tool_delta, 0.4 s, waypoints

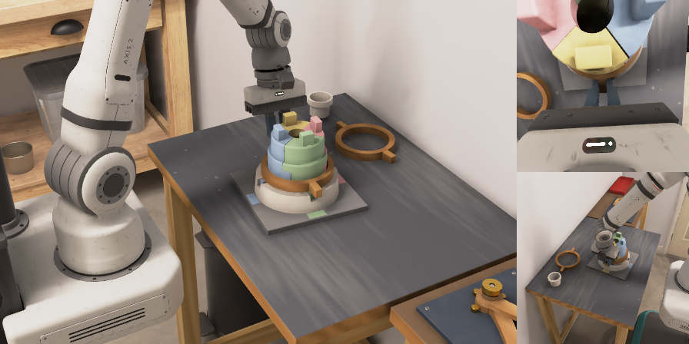R 34 767 1265, 10 97 -23, -93 0 -37, 13. Camera 832, -1 55 84, 100 1 0

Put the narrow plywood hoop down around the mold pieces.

R500500501500500500514
